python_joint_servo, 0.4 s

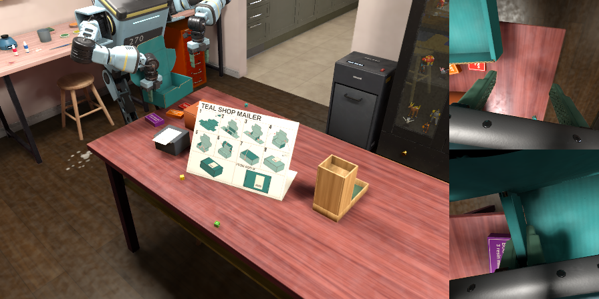R joints 119 44 -114 116 90 -74 -119, 405 -204 86, -14 -2 -99, -16 99 0, 9. L joints 131 25 -107 104 102 -77 -111, 468 87 205, 0 1 -100, 11 99 1, 79. Torso joints 417. Base. Camera 1922 -1199 1006, -58 57 -58, 72 69 -3
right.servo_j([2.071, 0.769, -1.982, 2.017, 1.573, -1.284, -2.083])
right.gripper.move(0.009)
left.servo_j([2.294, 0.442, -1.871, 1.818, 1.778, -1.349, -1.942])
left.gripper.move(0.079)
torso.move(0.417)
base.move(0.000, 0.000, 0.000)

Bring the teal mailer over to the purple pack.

right.servo_j([2.071, 0.771, -1.981, 2.017, 1.574, -1.283, -2.086])
right.gripper.move(0.000)
base.move(0.001, -0.068, -0.001)
